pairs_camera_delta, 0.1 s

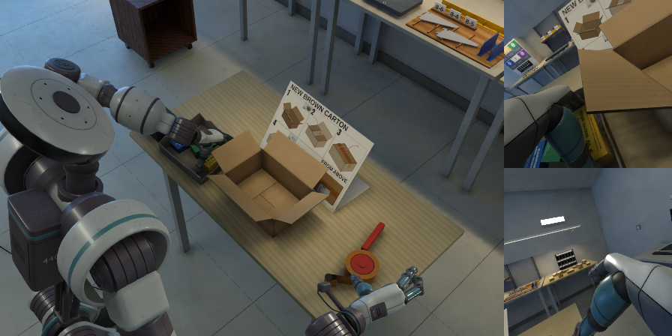R 324 269 1248, 25 -24 94, 95 -14 -29, 119, tips 21 -14 152, 30 130 154, 6 130 155. L -146 -38 1955, 1 65 76, -65 58 -49, 119, tips 21 20 148, 30 -131 153, 6 -118 154. Base. Camera 1483, -1 -66 -75

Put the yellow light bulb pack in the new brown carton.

R: position x=+0 y=+0 z=+0 thumb thumb_x=+0 thumb_y=+0 thumb_z=+0 | L: position x=+0 y=+0 z=+0 grip=-2 thumb thumb_x=+0 thumb_y=-5 thumb_z=+1 index index_x=+0 index_y=+12 index_z=+3 middle middle_x=+0 middle_y=-1 middle_z=+0 | base forward=+0 left=+0 turn_left=+0.0
